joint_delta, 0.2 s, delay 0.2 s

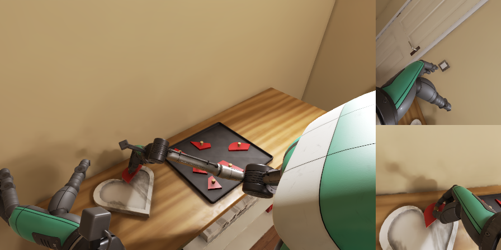R joints 29 28 -15 97 2 -77 83, 619 -308 66, 39 23 -89, 52 -86 1, 2, tips 15 34 124, 16 58 126, 6 45 65, -10 41 58, -21 41 52. L joints 44 28 -30 137 1 -67 128, 518 43 439, 61 -79 3, -79 -61 -4, 96, tips 15 12 123, 21 -106 124, 4 -106 125, -13 -107 122, -28 -104 102. Torso joints 240. Base. Camera 211 227 748, 27 -76 -60, -94 -35 3

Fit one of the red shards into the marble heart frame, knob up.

R481492493496471515524498t501507498i501493498m500500500r500499500l500500500 B500500500
